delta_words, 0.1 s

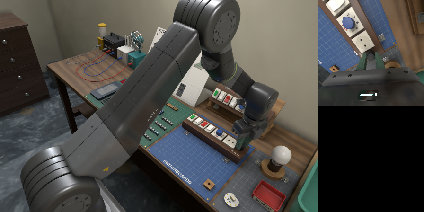R 341 614 545, 0 100 0, 94 0 33, 23. Base. Camera 679, 3 63 78, 100 -4 0

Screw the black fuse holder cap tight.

R down 2 cw 25 close 12 B500500500
